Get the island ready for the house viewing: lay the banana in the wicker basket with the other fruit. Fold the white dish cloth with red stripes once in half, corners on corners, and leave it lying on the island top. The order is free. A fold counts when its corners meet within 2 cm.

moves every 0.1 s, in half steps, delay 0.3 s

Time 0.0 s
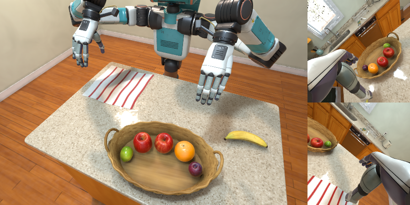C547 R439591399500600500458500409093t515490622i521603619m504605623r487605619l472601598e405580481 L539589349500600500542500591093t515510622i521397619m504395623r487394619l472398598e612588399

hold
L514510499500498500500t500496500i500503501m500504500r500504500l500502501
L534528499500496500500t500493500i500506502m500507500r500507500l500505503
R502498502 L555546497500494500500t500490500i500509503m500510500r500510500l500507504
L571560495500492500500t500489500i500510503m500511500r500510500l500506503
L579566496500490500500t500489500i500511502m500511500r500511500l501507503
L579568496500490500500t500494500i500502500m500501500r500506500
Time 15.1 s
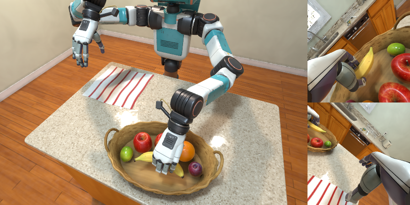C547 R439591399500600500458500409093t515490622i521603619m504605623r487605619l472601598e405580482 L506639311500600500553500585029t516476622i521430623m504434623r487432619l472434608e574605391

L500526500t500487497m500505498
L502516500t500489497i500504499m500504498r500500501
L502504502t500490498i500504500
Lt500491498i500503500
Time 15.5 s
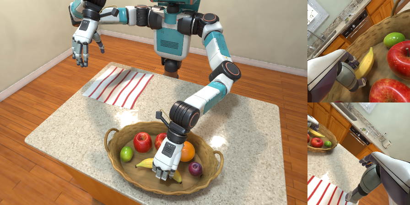C547 R439591399500600500458500409093t515490622i521603619m504605623r487605619l472601598e405580482 L506650311500600500553499585029t516476622i521430623m504435623r487432619l472434608e574610392

Lt500488497i500505500r500502500
L500500500t500491498i500504499m500503499l500499500
Lt500497500i500501500m500501500r500501500l500501500
Lt500501500i500499500m500499500r500499500l500499500
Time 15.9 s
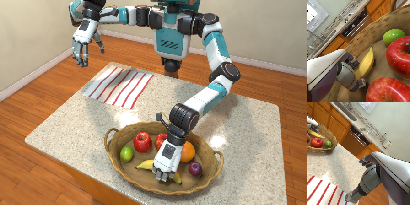C547 R439591399500600500458500409093t515490622i521603619m504605623r487605619l472601598e405580482 L506652311500600500553500585030t515477622i521430623m504434623r487432620l472434608e574611392

Lr500498500
Li500499500m500499500r500498500l500498500
Lt500500499i500499500m500499500r500498500l500498500
Lt500502500i500497500m500497500r500496500l500495500
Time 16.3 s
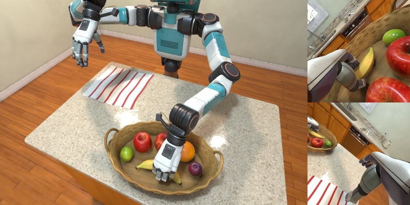C547 R439591399500600500458500409093t515490622i521603619m504605623r487605619l472601598e405580482 L506652311500600500553500585032t515479622i521429623m504434623r487432620l472434608e574611392

Lt500506500i500493500m500492500r500491500l501495499
Lt500507500i500491500m500489500r500491500l500492499
Lt500504500i500495500l500492499
Lt499500500i500499500l499492499
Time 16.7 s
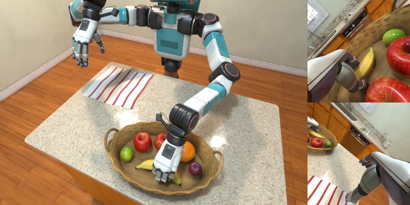C547 R439591399500600500458500409093t515490622i521603619m504605623r487605619l472601598e405580482 L506652311500600500553500585037t515480622i521426623m504431623r487429620l473430608e574611392

Lt500499500i500502500
Lt500499500
hold
hold
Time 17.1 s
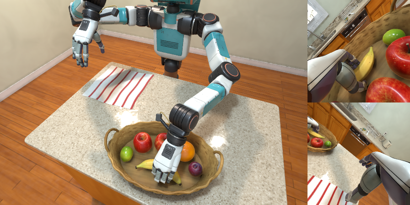C547 R439591399500600500458500409093t515490622i521603619m504605623r487605619l472601598e405580482 L506652311500600500553500585049t515485622i521420623m504421623r487421620l472420607e574611392

R497508508t500503500i500497501m500497500r500497500l500498501 L502470500
R494518518t500507500i500494502m500493500r500493500l500495503 L502438502e505468492
R491526527t500510500i500491503m500490500r500490500l500493504 L500412504e503454492
R491532531500498500500t500511500i500490503m500489500r500490500l500494503 L497402510e501454494
R488540535t500511500i500490502m500489500r500490500l501493503 L491410533e514466497
